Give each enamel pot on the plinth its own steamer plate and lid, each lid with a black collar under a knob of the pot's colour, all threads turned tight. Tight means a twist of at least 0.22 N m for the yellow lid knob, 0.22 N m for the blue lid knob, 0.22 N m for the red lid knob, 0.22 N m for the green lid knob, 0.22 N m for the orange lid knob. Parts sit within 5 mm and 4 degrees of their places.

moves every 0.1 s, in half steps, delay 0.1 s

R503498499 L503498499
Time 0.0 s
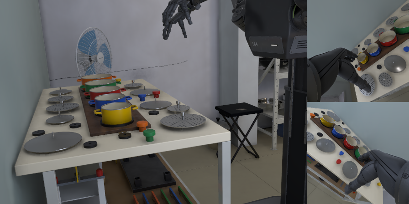C513 R526512627500600500405500470080t513490603i518589604m503590605r489590602l476588586e611452672 L522497542500600500595500530081t513510603i518411604m503410605r489410602l476412586e590437489

hold
Li501500500r500509501l500502501
Lm501500500r500536496l502520506
Li502500500m502500500r502554473l505545497
Lr502544457l506552473
Lr502521462l504533460
hold
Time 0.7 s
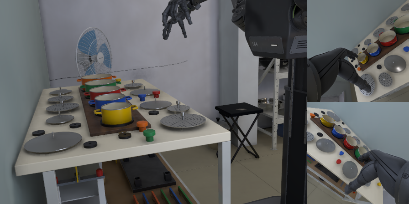C513 R526512627500600500405500470080t513490603i518589604m503590605r489590602l476588586e611452672 L522497542500600500595500530081t513510603i520411604m505410605r491466570l482465574e590437489

Ll500500488
Lr500500498l501500498
L503500499500502500500r500499496l500500498
L498498499503506499500e491512488
L489496500505516498500e478528471
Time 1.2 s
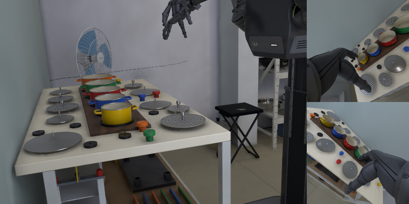C513 R526512627500600500405500470080t513490603i518589604m503590605r489590602l476588586e611452672 L522497542500600500595500530081t513511603i520411604m505410605r491467557l482468551e590438489

L477494498509528499500e466550452
L462494489513536500500e455576434
L445494468515540501500e451602417
L430498435515540505500e453628405
L418512395514534509500e466648397
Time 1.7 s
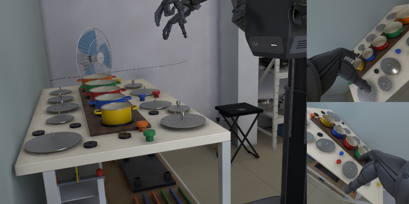C513 R526512627500600500405500470080t513490603i518589604m503590605r489590602l476588586e611452672 L514495541502600507600497508081t513511603i520411604m505410605r491466555l482467550e583449479

L413532349511526512500e483662397
L418558306504516512500e503670399
L433586275497506509500e521668410
L455608260490498505500e538658422
Re497508501 L481620264485494499500e550636435
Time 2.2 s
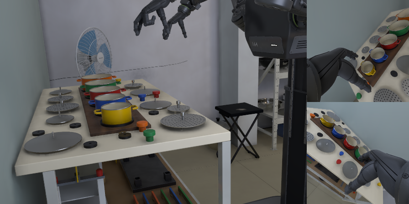C513 R526512627500600500405500470080t513490603i518589604m503590605r489590602l476588586e611452672 L497505506497599512600504493081t513511603i520411604m505410605r491466555l482467550e580481458

Re496498501 L503616285482492496500e554610449
L518600322483492494500e549584462
L522576372485494495500e538558475
L518546424
hold
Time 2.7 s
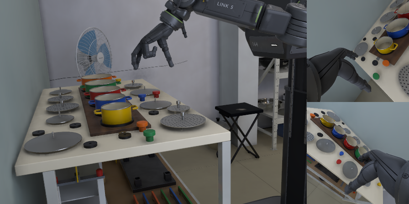C513 R526512627500600500405500470080t513490603i518589604m503590605r489590602l476588586e611453672 L498526468500600502600500497081t513511603i520411604m505410605r491466555l482467550e590503448

hold
hold
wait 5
L504498501
hold
hold
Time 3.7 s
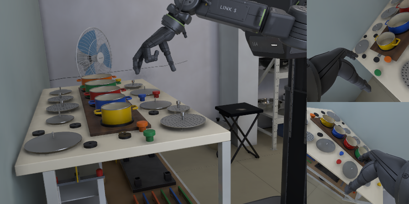C513 R526512627500600500405500470080t513490603i518589604m503590605r489590602l476588586e611452672 L498528465500600500600500497081t513511603i520411604m505410605r491466555l482467550e591505447

hold
R508516496499500496500 L502496518500502500500t500495501i500508501m500506500e497492501
R513534494498498489500 L501498540500506500500t500489501i500514501m500511500e492486504
R518558491497498480500 L499516570500510500500t500489501i500513501m500512500e486494510
R519578490495498471500 L497538594500514500500t500492500i500504500m500510500
R523600489494498464500 L496554609500518500500t500495500i500503500m500505500
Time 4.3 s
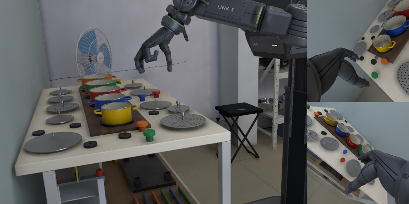C513 R528519626508600499405507469080t513490603i518589604m503590605r489590602l476588586e609453673 L498529472500600500600500494064t513500605i520425606m505422605r491466555l482467550e591504447

R530616487490498461500 L496564615500520500500t500496500i500501500m500501500
R536622487489500458500 L497566618502520501500t500486500i500508500m500506500r500500498l500500498
R540624489487502457500 L499566618500520500500t500497500i500501500m500502500r501500500l500500499
R543624492487506457500 L497566618502518501500t500501500m500501500r500500501
R543626492487508459500 L497566618500520500500m500498500r500500501
